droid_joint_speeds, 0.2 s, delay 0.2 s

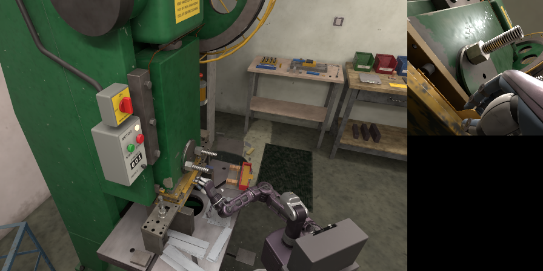R joints 96 -10 -83 98 -31 -77 95, 455 273 933, 85 52 0, 1 -3 100, 7, tips 12 30 104, 20 50 106, 5 49 105, -8 36 50, -18 33 45. Torso joints 267. Base. Camera -434 581 1866, 76 -30 -57, -37 -93 0

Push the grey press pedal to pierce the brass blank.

[-0.01, 0.08, 0.02, 0.18, 0.01, -0.07, -0.07, 0.90, 0.000, 0.000, 0.000, 0.000, 0.000, 0.000, 0.000, 0.000, 0.000, 0.000, -0.006, 0.005, 0.000, 0.000, 0.000, 0.000, 0.000, 0.000, 0.00]
